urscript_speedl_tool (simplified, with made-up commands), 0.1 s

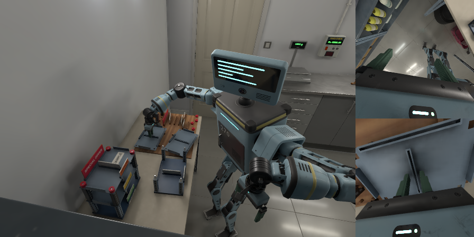R -223 983 1168, 0 100 1, -26 1 -96, 26. L 276 715 410, 0 100 0, -37 0 93, 110. Base. Camera 1032, 0 58 82, 100 0 0

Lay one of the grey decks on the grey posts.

right: speedl(in_tool([-0.001, 0.000, 0.028, 0.00, 0.00, 0.00]), a=5)
right: rq_move(194)
left: speedl(in_tool([0.000, 0.000, 0.000, 0.00, 0.00, 0.00]), a=5)
left: rq_move(0)
set_base([0.000, 0.000, 0.00])
